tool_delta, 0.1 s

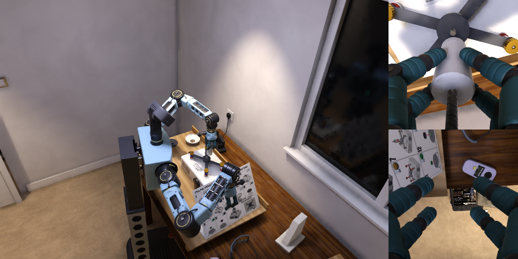R 192 1202 993, 0 100 0, 46 0 -89, 38, tips 19 -27 131, 19 28 131, -19 27 131, -19 -27 131. L 137 1280 1519, 0 100 0, -21 0 98, 12, tips 19 14 129, 19 -15 130, -19 -14 130, -19 14 130. Base. Camera 1607, 2 60 80, 100 -3 0

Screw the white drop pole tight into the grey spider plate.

R500500500500500500501i500500500m500500500r500500500 L502500501500500500488t499482492i501531481m501531481r501470482 B500500500
